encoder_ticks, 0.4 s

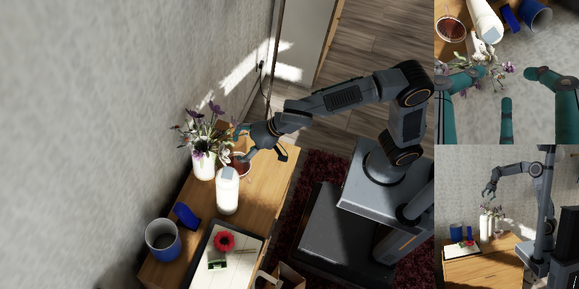R joints -37 12 90 -29 54 -7, 539 303 481, 53 17 -83, 65 55 53, 60, tips 0 -42 146, 31 18 146, -31 18 146. Torso joints 523. Camera 336 931 1611, 22 -46 -86, -92 -40 -2
1628,2186,3071,1715,2665,1970,60,0,-42,146,31,18,146,-31,18,146,523

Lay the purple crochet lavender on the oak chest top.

1575,2234,3100,1492,2559,2444,67,0,-41,146,36,20,147,-35,21,147,523
